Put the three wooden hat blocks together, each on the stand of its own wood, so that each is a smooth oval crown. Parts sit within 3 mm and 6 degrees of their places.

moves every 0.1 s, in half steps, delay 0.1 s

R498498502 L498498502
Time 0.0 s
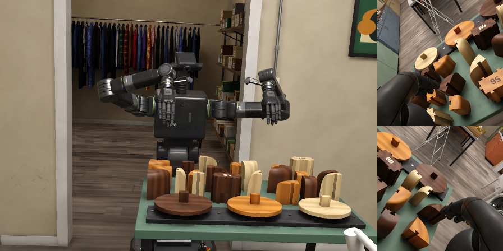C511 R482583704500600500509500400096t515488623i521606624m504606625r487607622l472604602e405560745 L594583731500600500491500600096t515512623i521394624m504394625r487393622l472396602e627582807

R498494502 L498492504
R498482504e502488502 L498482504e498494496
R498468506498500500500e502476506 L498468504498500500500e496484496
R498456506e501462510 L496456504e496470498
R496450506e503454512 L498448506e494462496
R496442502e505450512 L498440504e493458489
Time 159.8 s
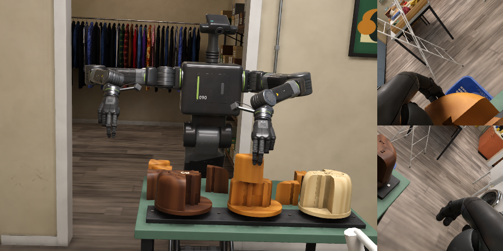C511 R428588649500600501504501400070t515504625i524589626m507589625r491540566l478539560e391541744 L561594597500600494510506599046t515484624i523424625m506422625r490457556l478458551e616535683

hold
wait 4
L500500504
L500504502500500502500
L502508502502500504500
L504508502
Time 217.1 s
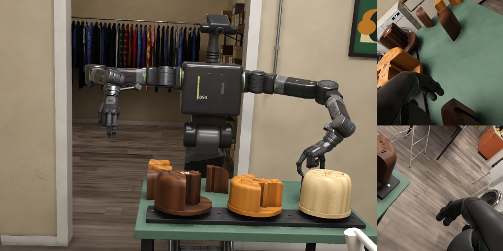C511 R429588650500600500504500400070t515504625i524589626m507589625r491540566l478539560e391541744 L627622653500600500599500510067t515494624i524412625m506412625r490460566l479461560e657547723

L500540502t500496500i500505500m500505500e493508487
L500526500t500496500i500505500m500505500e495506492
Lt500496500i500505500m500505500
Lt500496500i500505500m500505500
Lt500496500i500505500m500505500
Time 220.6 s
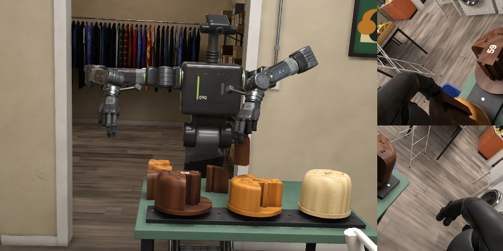C511 R428588649500600501504501400070t515504625i524589626m507589625r491540566l478539560e391541744 L549583620503600500538499593043t515483624i524425625m506425625r490458556l478458551e619511692

L401498461498458500500e383522456
L401498461498458500500e387548458
L406502463500460500500
L416502468498466500500
L441508480498476502500e419538488
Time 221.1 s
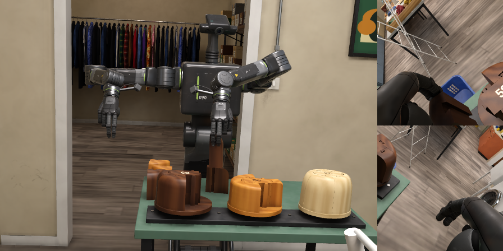C511 R428588649500600501504501400070t515504625i524589626m507589625r491540566l478539560e391541744 L524583610503600501503499600043t515483624i524425625m506425625r490458556l478458551e590516681

L471514490498486500500e458538493
L494514498
hold
hold
hold
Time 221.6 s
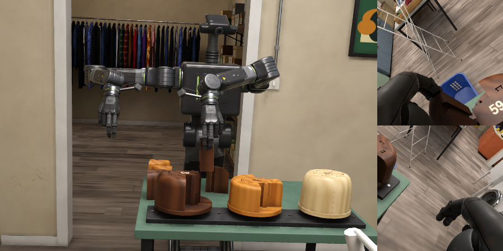C511 R429588649500600501504501400070t515504625i524589626m507589625r491540566l478539560e391541744 L518586607503600500494500600043t515483624i524425625m506425625r490458556l478458551e578523679

hold
hold
hold
L504500502
L504506502502500502500
L504510502504498502500
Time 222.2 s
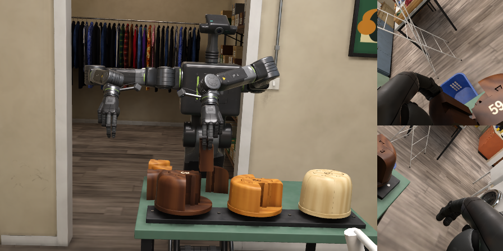C511 R428588649500600501504501400070t515504625i524589626m507589625r491540566l478539560e391541744 L518586607503600500495500600043t515483624i524425625m506425625r490458556l478458551e578523679

L504510502e498518496
L502506502e500520496
L502506502e498518496
L504504502e498516496
L504504502e498516496
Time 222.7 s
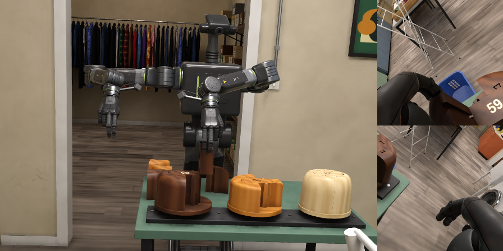C511 R428588649500600501504501400070t515504625i524589626m507589625r491540566l478539560e391541744 L518589607503600502494498600043t515483624i524425625m506425625r490458556l478458551e579526678

L502502502t505456484i497523494r500499500e500514498
L502504502e496518496
L504506502e498518496
L504508502e500516498
L502508502e498516498
